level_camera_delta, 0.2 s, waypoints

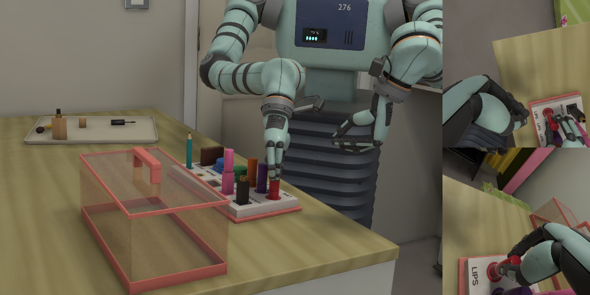R 118 322 970, 1 100 -3, -28 -2 -96, 11, tips 16 27 104, 16 49 105, 8 51 104. L 217 237 916, -79 47 40, -42 -88 21, 0, tips 10 -34 103, 18 -39 104, 3 -42 105. Base. Camera 1195, 1 27 96, 100 -4 0

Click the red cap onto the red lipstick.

R499513501501500500489t502535482i500483492m497485493 L499501499500500500500t501498499i501498500m500501499 B500500500
